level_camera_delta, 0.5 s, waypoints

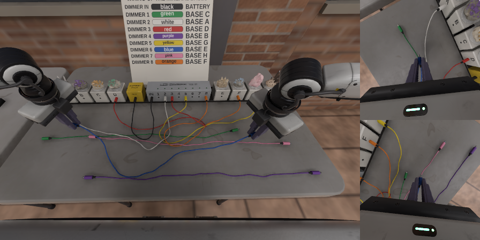R 259 421 261, 12 98 14, 42 8 -90, 11. L -387 415 299, -21 97 15, 32 -8 94, 11. Base. Head 0 53. Camera 506, 0 79 61, 100 0 0

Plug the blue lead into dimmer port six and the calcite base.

R480494573509447509489 L694497558510556492489 B500500500 E501500
